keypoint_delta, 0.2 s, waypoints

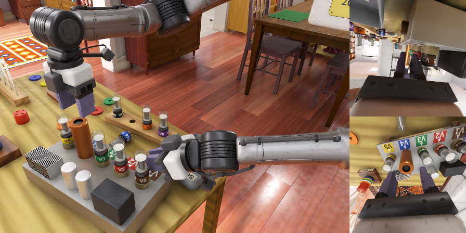R -219 315 497, 2 100 0, 85 -1 -53, 55. L -42 423 435, -77 50 39, -45 0 -89, 14. Base. Camera 519, 1 57 82, 100 -2 0

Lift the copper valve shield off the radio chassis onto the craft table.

R497512498496499502496501502 L500500501501501499501500499 B500500500
